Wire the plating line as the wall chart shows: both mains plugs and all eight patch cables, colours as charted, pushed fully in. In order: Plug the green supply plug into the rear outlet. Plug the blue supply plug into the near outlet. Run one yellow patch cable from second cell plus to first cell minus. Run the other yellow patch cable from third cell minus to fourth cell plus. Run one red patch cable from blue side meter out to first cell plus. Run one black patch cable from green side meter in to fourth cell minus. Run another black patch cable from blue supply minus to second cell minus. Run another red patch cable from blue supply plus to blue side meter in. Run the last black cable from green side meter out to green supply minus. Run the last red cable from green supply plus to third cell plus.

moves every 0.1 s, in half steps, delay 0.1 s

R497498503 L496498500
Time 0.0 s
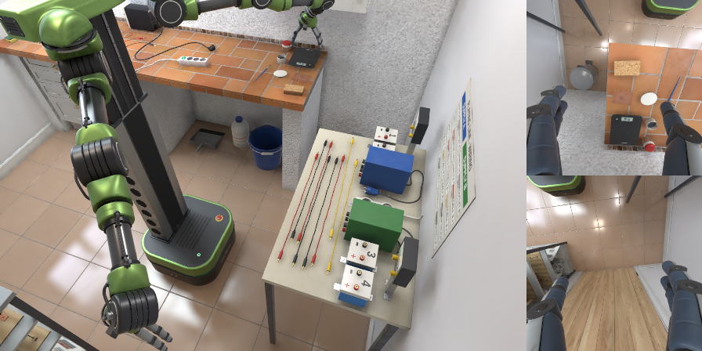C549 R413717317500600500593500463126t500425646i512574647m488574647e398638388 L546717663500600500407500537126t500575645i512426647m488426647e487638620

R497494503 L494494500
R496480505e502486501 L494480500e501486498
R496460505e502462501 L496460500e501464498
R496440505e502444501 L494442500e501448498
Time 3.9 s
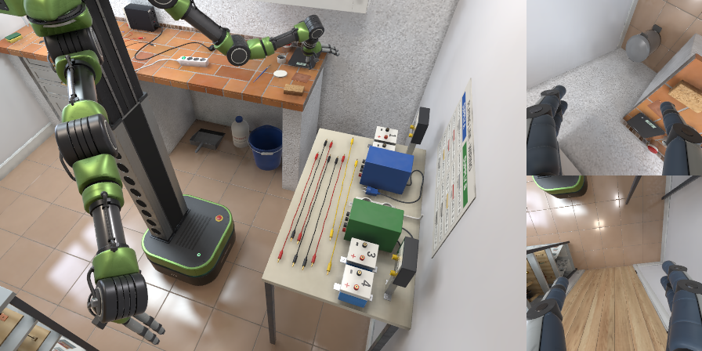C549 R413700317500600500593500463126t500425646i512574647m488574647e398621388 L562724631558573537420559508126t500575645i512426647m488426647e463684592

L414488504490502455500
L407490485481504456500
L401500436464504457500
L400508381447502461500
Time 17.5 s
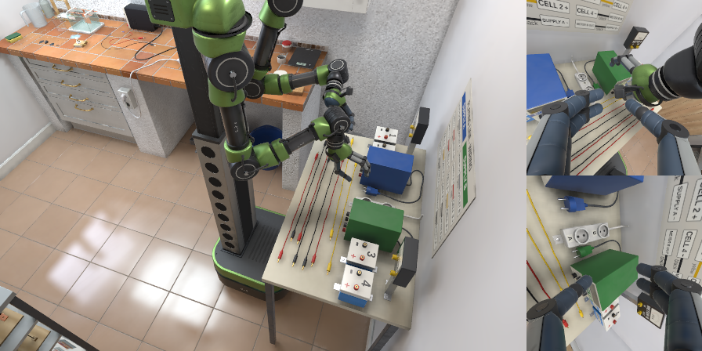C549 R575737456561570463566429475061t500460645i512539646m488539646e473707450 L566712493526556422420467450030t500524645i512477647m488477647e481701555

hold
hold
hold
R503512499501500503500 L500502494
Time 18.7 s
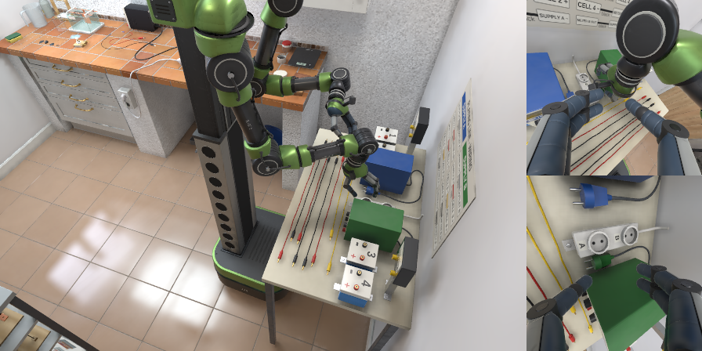C549 R586762453537588471583455469061t500460645i512539646m488539646e492705452 L568719488529557423420469448030t500524645i512477647m488477647e483702558

R518572462518500546500 L488530497499492497500
R509550467517500544500 L492522499
R504532476513500536500 L494512500
R499518487509500525500 L496506500
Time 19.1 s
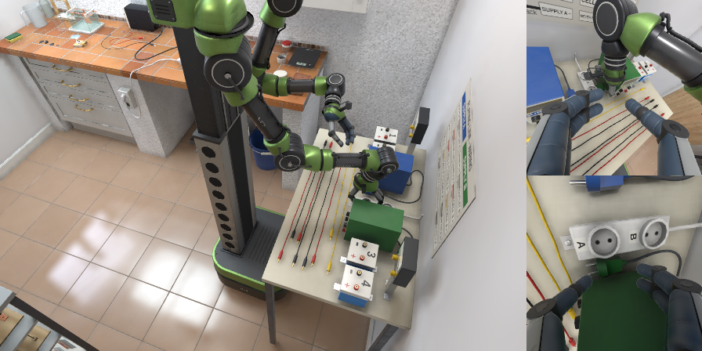C549 R589775448514597480592480466061t500460645i512539646m488539646e511698451 L567724487532556424422470445030t500524645i512477647m488477647e479700559

R499510493
R496504498503500508500
hold
hold
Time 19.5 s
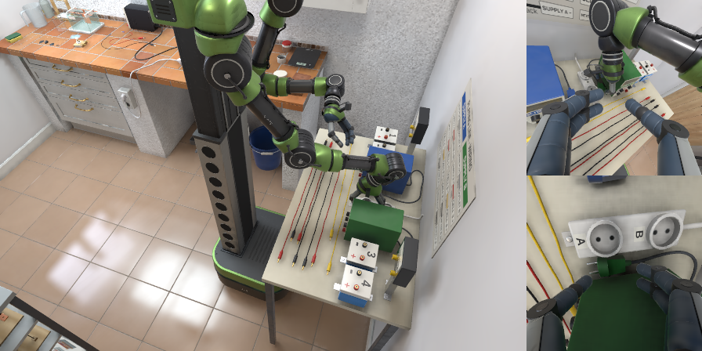C549 R589777447506598483593489466061t500460645i512539646m488539646e519694450 L567725487533556424422470445030t500524645i512477647m488477647e478700560

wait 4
R498500499
hold
hold
hold
R500504500503500503500
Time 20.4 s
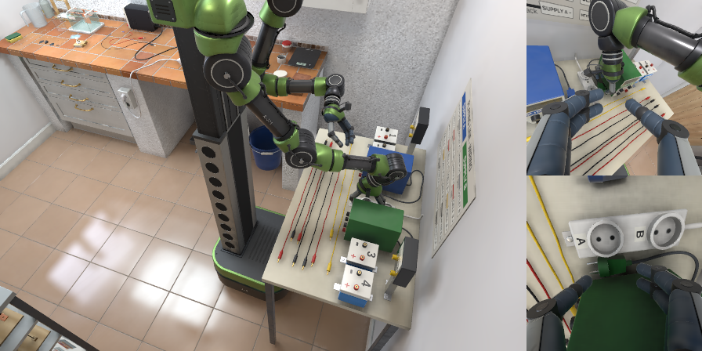C549 R589777447505598483593489465061t500460645i512539646m488539646e520694449 L567725487533556424422470445030t500524645i512477647m488477647e478700560

R500510500505500509500
R503520499508502512500
R503526499509502515500
R500532500508502512500
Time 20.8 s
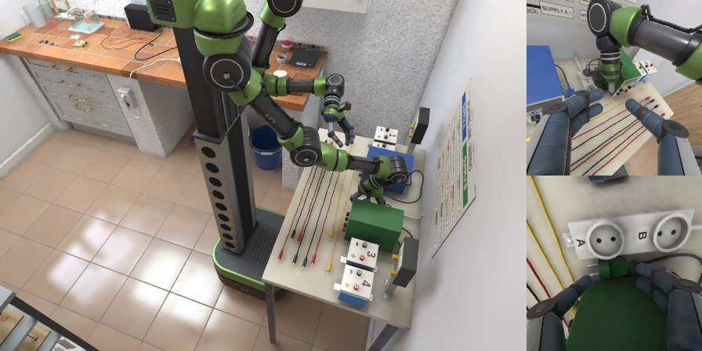C549 R589779447501599486593494465061t500460645i512539646m488539646e524691449 L567725487533556424422470445030t500524645i512477647m488477647e478700560

R497530501
R496524500
R496516500
hold
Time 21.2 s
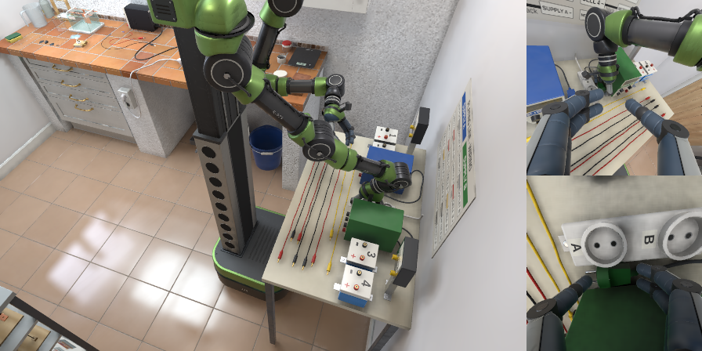C549 R589784447496599488593500464061t500460645i512539646m488539646e533684448 L567725487533556424422470445030t500524645i512477647m488477647e478700560

hold
hold
Rt500504500i500496500m500496500
Rt500505500i500495500m500495500
hold
